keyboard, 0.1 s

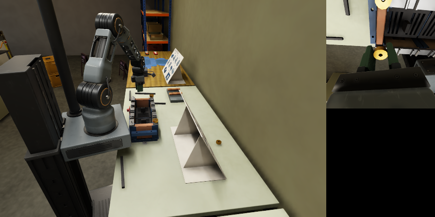R -154 492 1090, 0 100 0, 37 0 -93, 29. Base. Camera 682, 1 51 86, 100 -2 0

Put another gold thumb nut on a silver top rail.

> a6 f3 s1 q4 x28
